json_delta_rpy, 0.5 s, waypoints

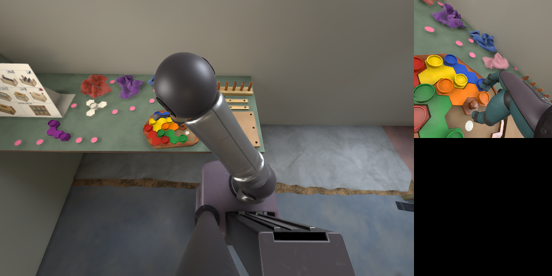R 415 332 119, 1 6 -100, 98 19 2, 55, tips 15 12 124, 23 82 125, 7 82 125, -10 40 66, -21 40 59. Base. Camera -18 176 797, 42 -1 -91, 0 -100 1

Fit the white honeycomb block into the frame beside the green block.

{"arm": {"position": {"x": 125.1, "y": 35.3, "z": 5.7}, "rotation": {"roll": -3.1, "pitch": -0.6, "yaw": -4.2}, "thumb": {"thumb_x": -0.3, "thumb_y": -0.4, "thumb_z": 0.0}, "index": {"index_x": 0.0, "index_y": 0.1, "index_z": 0.0}, "middle": {"middle_x": 0.0, "middle_y": -0.1, "middle_z": 0.0}, "ring": {"ring_x": -0.1, "ring_y": -0.1, "ring_z": 0.0}, "little": {"little_x": -0.1, "little_y": -0.8, "little_z": 0.7}}, "base": {"forward": -0.9, "left": 0.7, "turn_left": -0.1}}
